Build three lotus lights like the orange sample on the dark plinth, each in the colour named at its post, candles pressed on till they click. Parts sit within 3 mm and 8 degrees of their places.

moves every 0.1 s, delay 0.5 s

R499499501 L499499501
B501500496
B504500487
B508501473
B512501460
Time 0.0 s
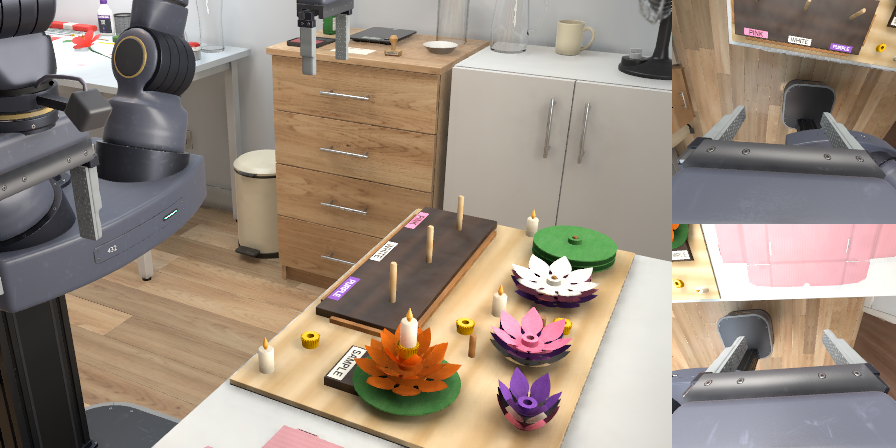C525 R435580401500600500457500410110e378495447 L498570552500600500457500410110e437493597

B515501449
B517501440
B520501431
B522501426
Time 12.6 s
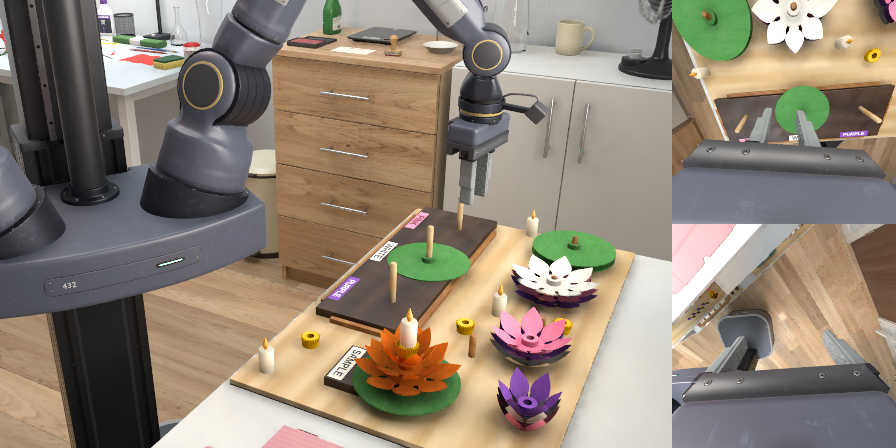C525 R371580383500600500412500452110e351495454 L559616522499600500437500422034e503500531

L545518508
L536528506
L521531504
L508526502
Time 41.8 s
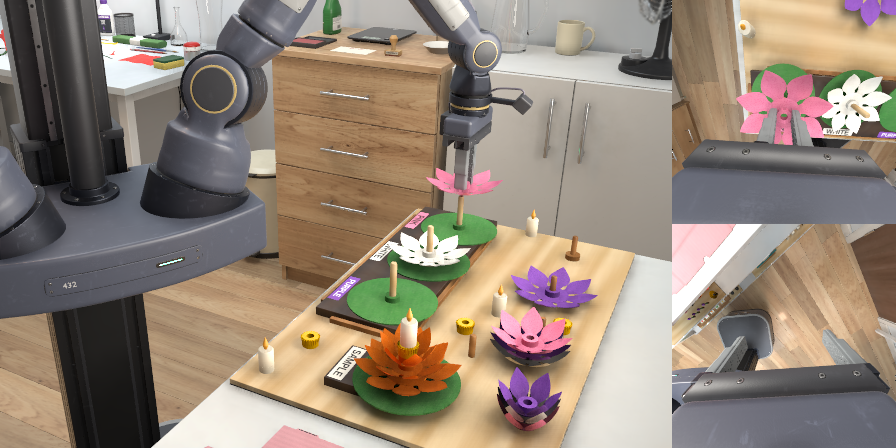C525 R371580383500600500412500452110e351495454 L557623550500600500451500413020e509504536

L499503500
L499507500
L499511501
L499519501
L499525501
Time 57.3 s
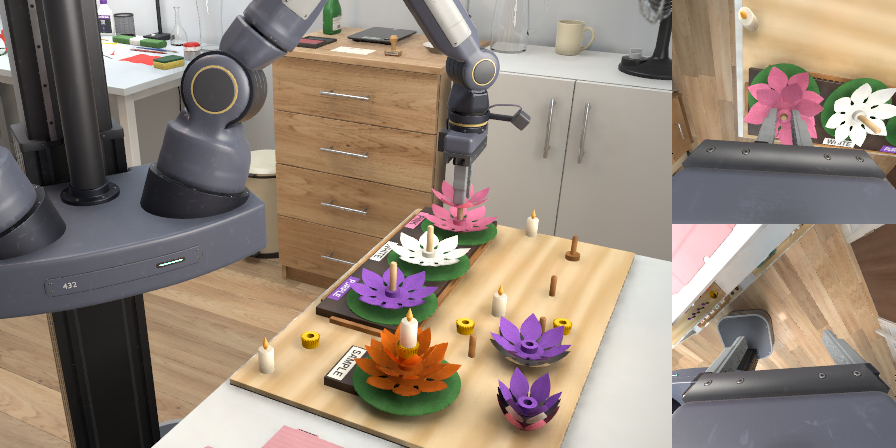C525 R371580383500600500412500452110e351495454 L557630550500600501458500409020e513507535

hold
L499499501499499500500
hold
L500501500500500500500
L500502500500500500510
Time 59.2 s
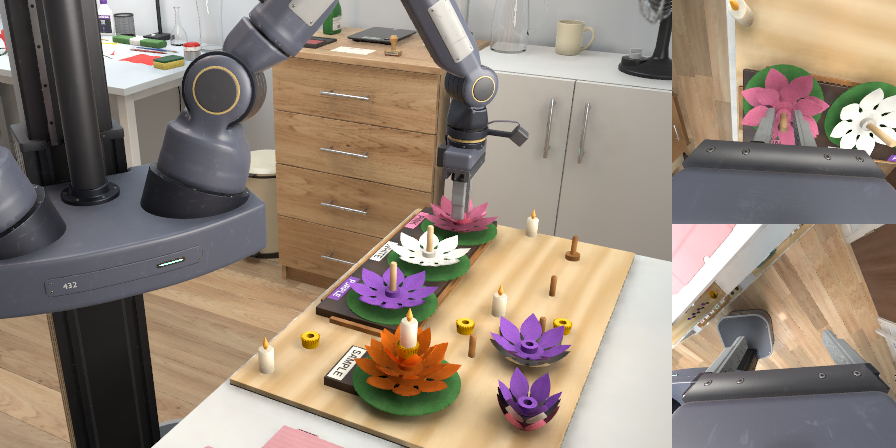C525 R371580383500600500412500452110e351495454 L557634550499600500459500409026e517510535

L505506449
L505509448
L504509448
L504509449
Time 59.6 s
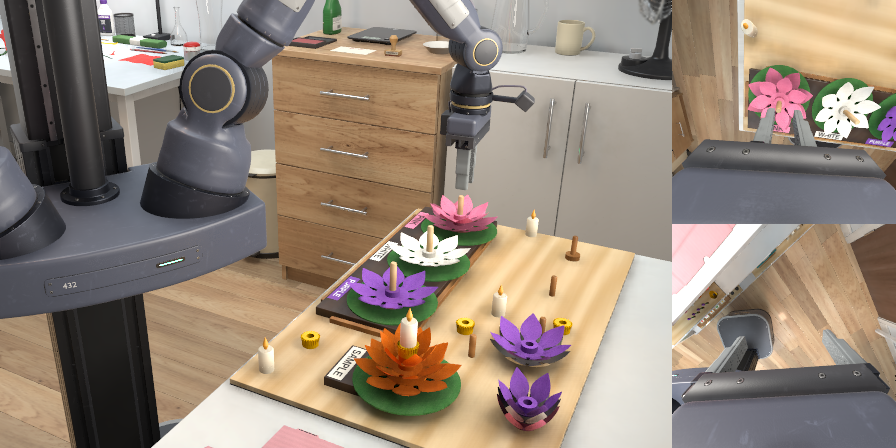C525 R371580383500600500412500452110e351495454 L557619543500600500459500409026e506502533

L504509450
L505509449
L505508448
L505508448
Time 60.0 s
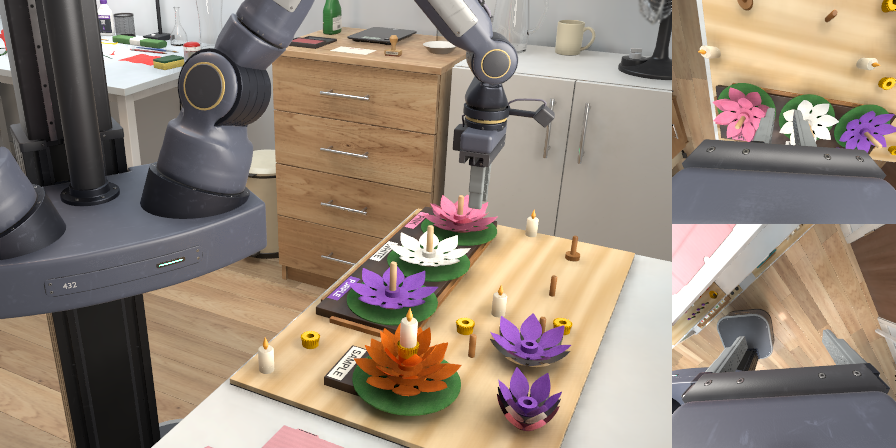C525 R371580383500600500412500452110e351495454 L560621524499600500459500409026e508503528

L504509449
L504509450
L504508450
L505508451
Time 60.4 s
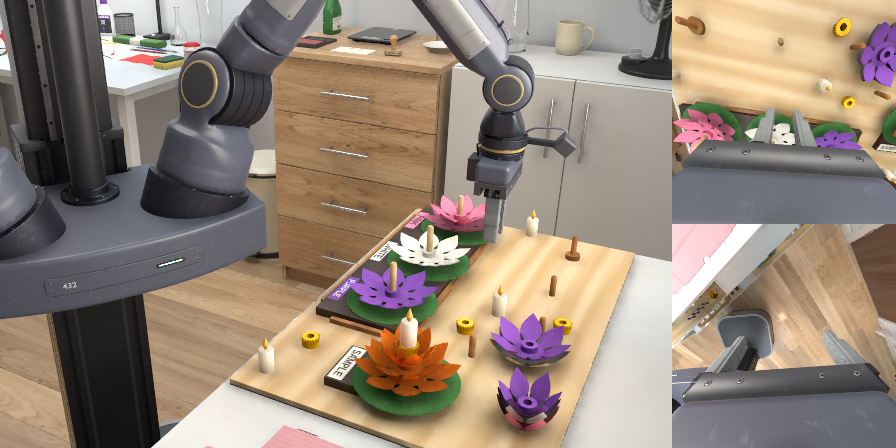C525 R371580383500600500412500452110e351495454 L562625502499600500459500409026e512507517

L504508454
L503508465
L502508477
L501505488
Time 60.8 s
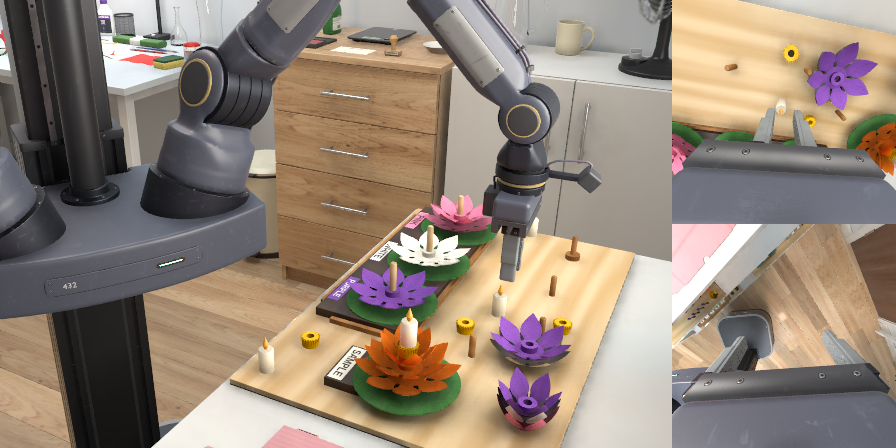C525 R371580383500600500412500452110e351495454 L564629480499600500459500409026e515513504

hold
hold
hold
hold
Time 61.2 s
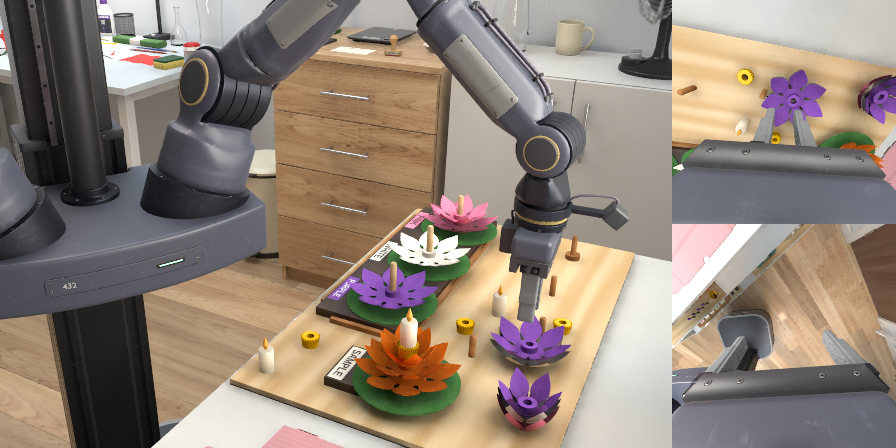C525 R371580383500600500412500452110e351495454 L565632461499600500459500409026e517521493

hold
hold
L500499502
hold
hold
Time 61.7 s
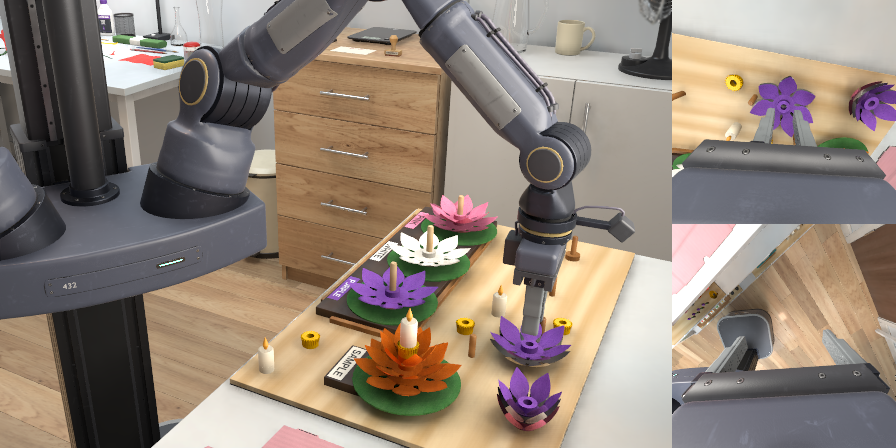C525 R371580383500600500412500452110e351495454 L566634458500600500459500409026e517523491

hold
L499508500
L499517500
L499520500
L500515501
L500508501
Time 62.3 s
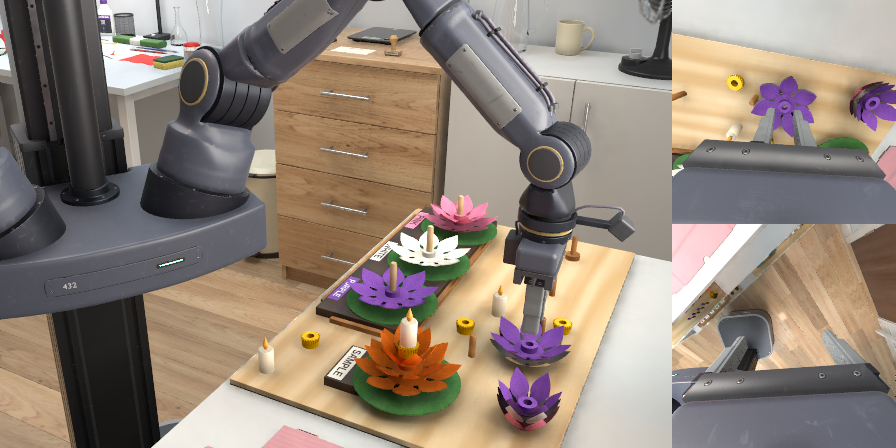C525 R371580383500600500412500452110e351495454 L566634458500600500459500409026e517523491

hold
hold
L499499501500500500491
hold
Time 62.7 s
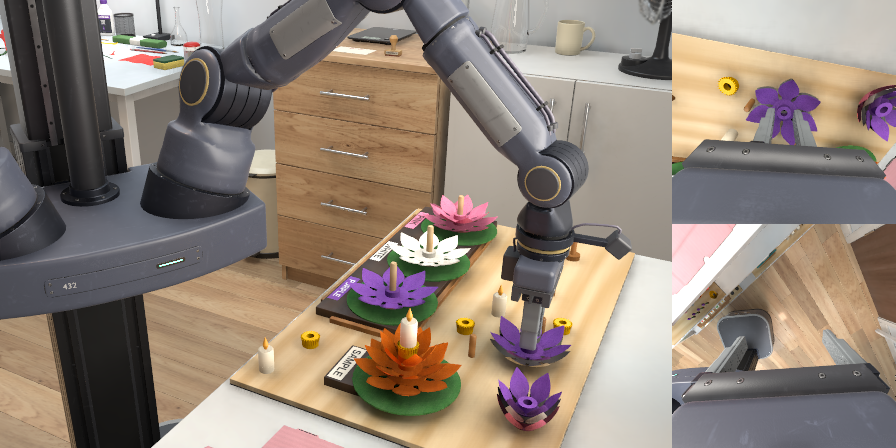C525 R371580383500600500412500452110e351495454 L566640458499600500459500409026e519526489

hold
hold
hold
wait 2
L500499501500500500496
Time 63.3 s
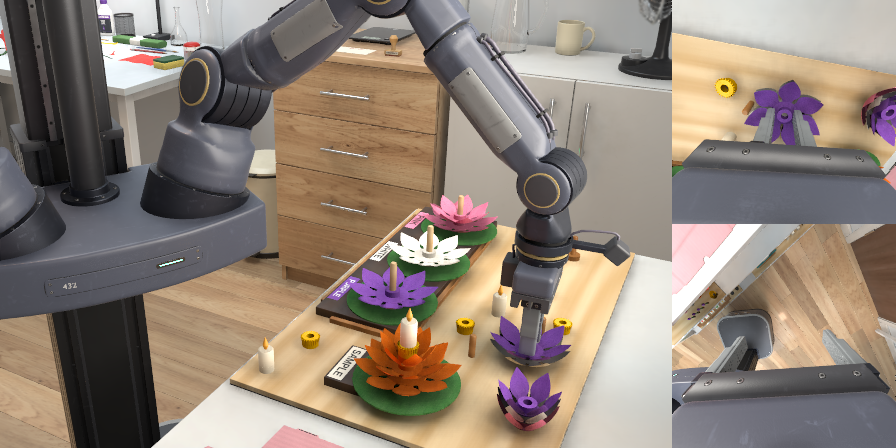C525 R371580383500600500412500452110e351495454 L566642458499600500459500409026e520527489

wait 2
L500488501
L498475502
L490463507500501499500
L480460513
L469467521500502500500
L460479528500503501500
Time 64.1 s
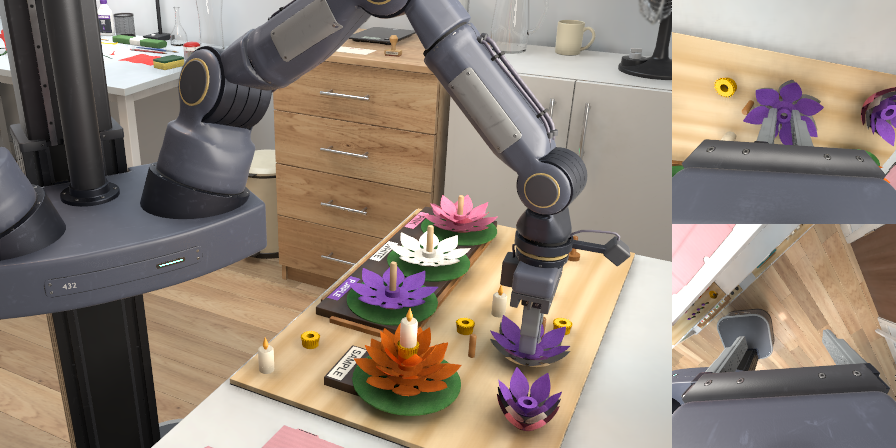C525 R371580383500600500412500452110e351495454 L566642458499600500459500409020e519526489

L456486532500503501500e475470524
L454487532500503500500
L454488532501503500500
L455489532501503501500
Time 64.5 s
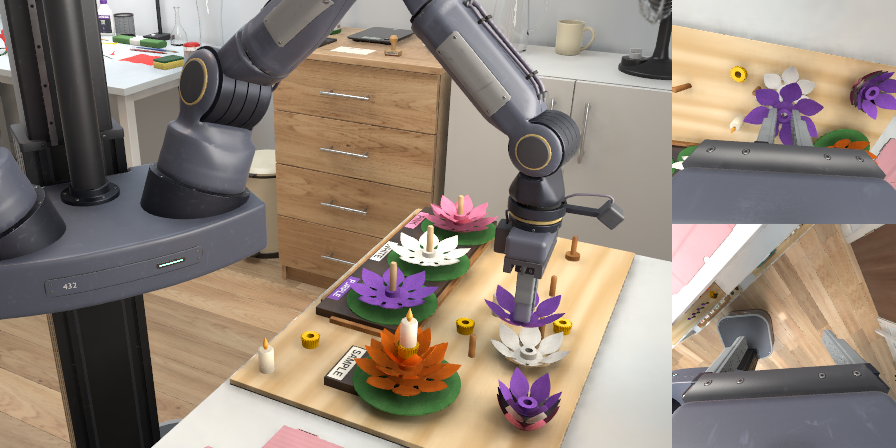C525 R371580383500600500412500452110e351495454 L560627462501600500458500409020e511513497

L456493531501503501500
L460498529500503500500
L473508519500502500500
L486517510
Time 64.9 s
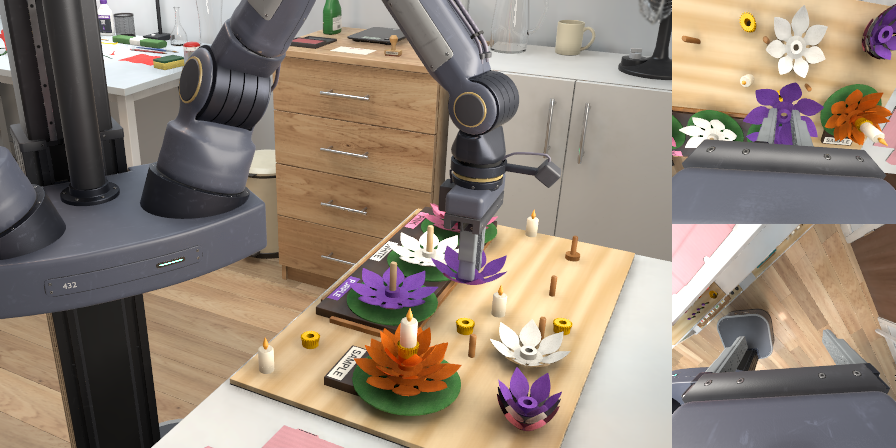C525 R371580383500600500412500452110e351495454 L544621473500600499454500411020e503503505

L495514504
hold
hold
hold
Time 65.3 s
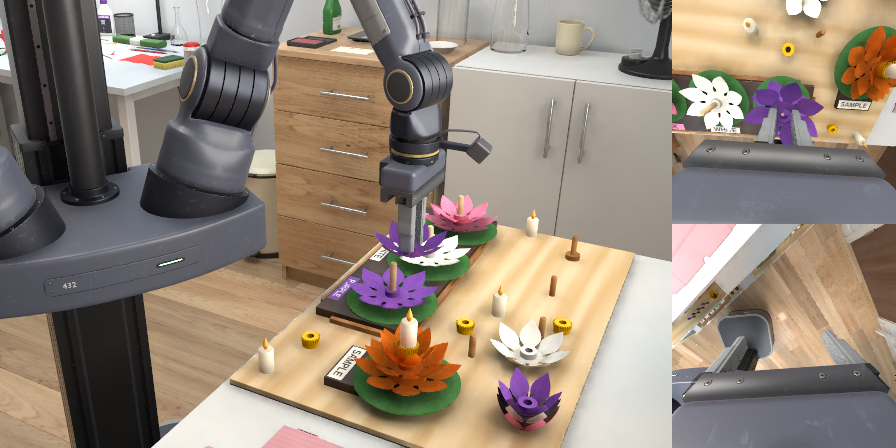C525 R371580383500600500412500452110e351495454 L526618486500600500450500413020e494496519

L500501500
L500503500
L500506500
L500509501
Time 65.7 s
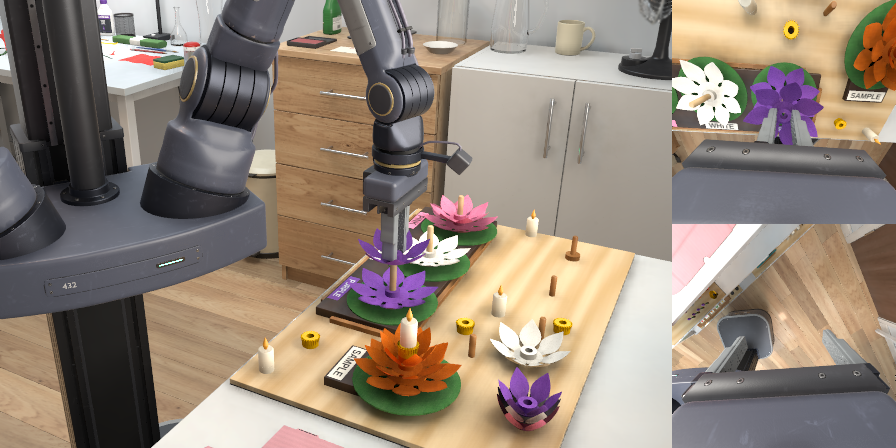C525 R371580383500600500412500452110e351495454 L522623489500600500450500414020e495497517

L500513501
L499517501
L499520501
L500520501
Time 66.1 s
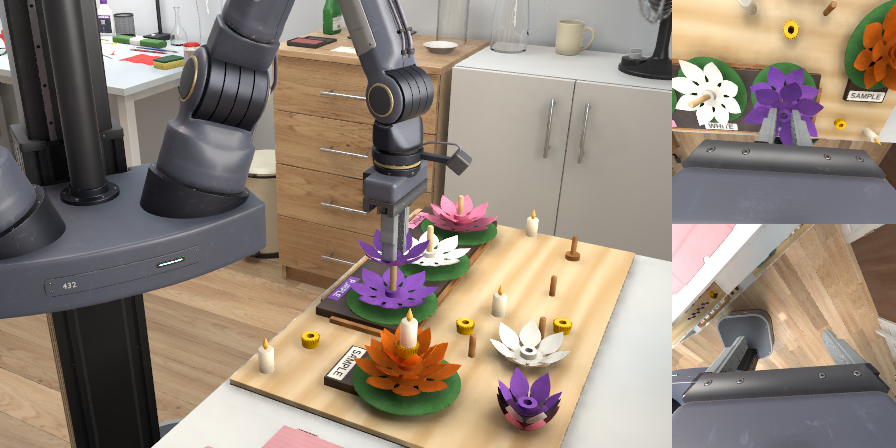C525 R371580383500600500412500452110e351495454 L523624488500600500450500414020e496497515

L500512501
L499504501
hold
hold
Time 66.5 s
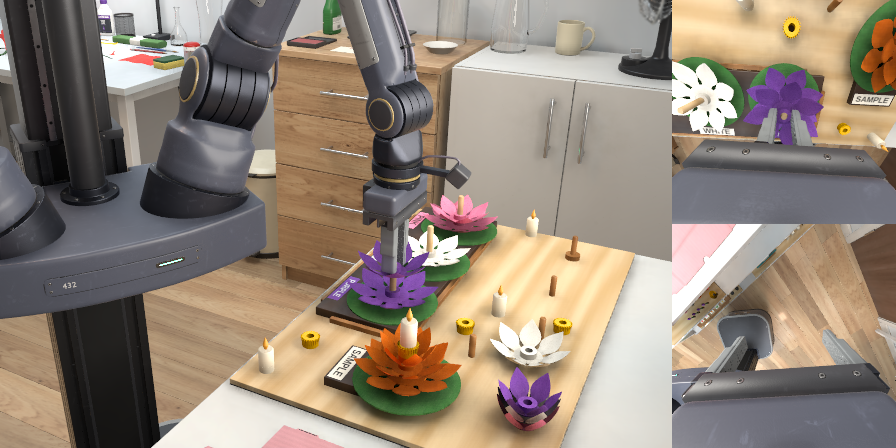C525 R371580383500600500412500452110e351495454 L522629488500600500450500414020e499499511

L500501501500494500500
L500502501500488500510
L500501500500491500506
hold
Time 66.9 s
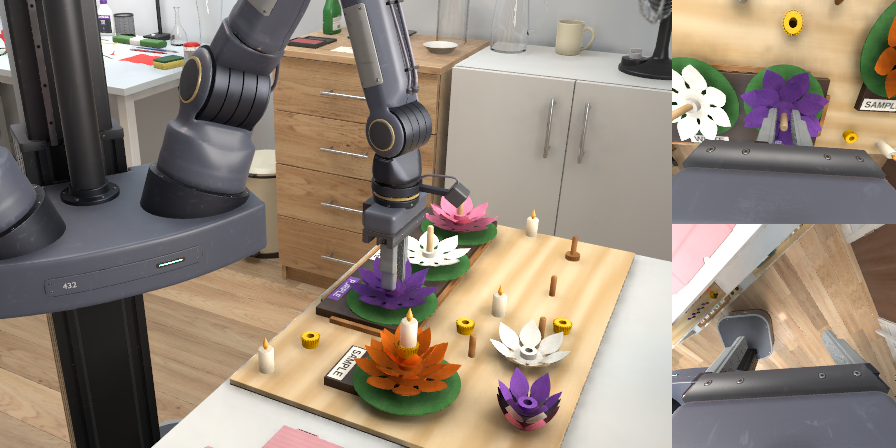C525 R371580383500600500412500452110e351495454 L522635488500600500450500414020e503503507

hold
hold
hold
hold
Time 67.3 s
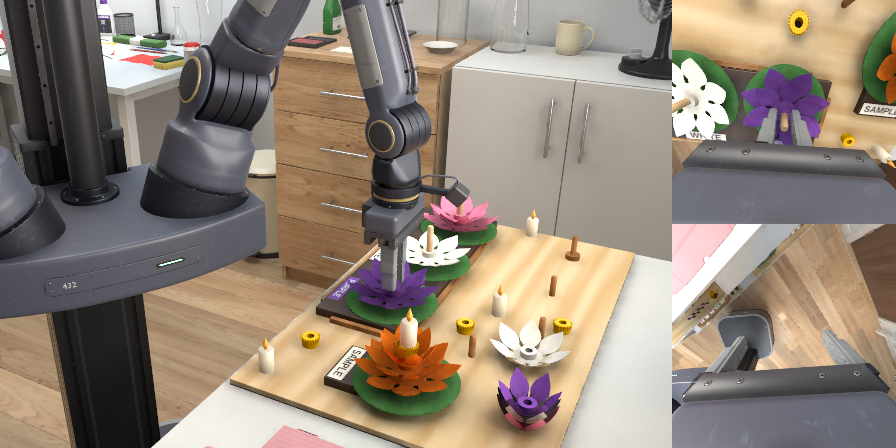C525 R371580383500600500412500452110e351495454 L522636489500600500457500410020e503503506

hold
L500488501
L501476500
L507467495
L517466489
L529480480
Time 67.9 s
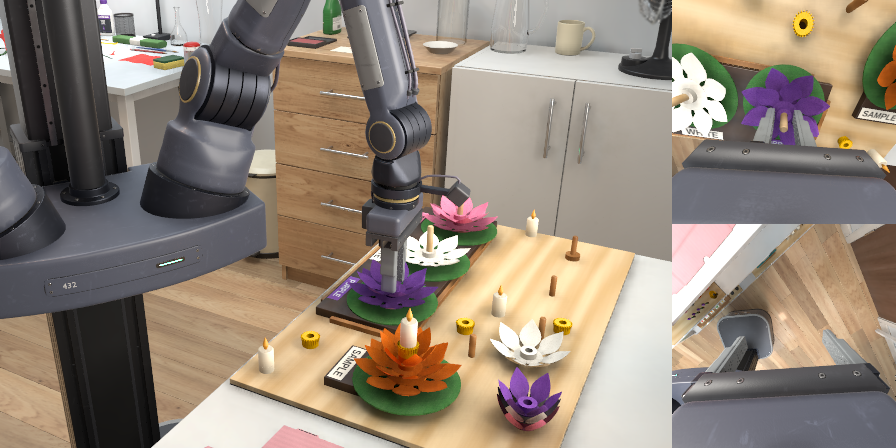C525 R371580383500600500412500452110e351495454 L522636488500600500460500408026e503503505

L539499474
L543512470
L543516470
L542516471
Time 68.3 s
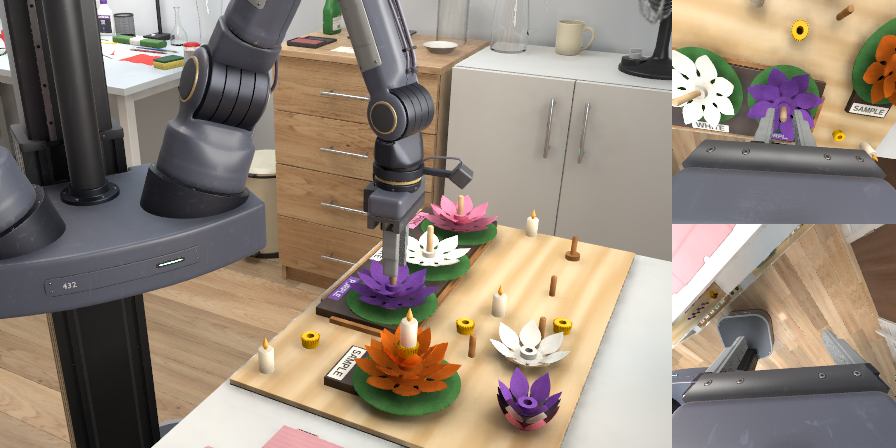C525 R371580383500600500412500452110e351495454 L524627488500600500460500408026e497499511

L542516472
L541515472
L538514474
L529513480
